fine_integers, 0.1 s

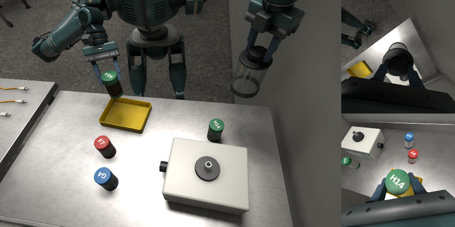R 466 -115 240, 60 17 -78, 27 -96 0, 55. L 534 347 380, -2 0 -100, 82 57 -1, 48. Base. Camera 963 123 711, -58 -4 -81, 1 100 -6
46631,-11517,24002,-28567,-3937,-10022,5507,53353,34715,38049,-14579,-27662,94,4816,0,0,0

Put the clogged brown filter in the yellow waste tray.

46481,-11465,21081,-28542,-3939,-10072,5020,53205,34666,38233,-14595,-27680,67,3832,-34,-4,0
